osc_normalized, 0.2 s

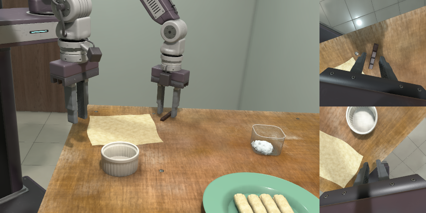R 503 -20 99, 0 3 -100, 16 -99 -3, 23. L 513 323 20, 0 0 -100, 97 24 0, 39. Camera 1138 -479 442, -59 72 -37, 75 65 7

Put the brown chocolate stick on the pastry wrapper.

[0.000, 0.000, 0.000, 0.000, 0.000, 0.000, 0.59, 0.000, 0.001, -0.040, 0.000, 0.000, 0.000, 0.29]
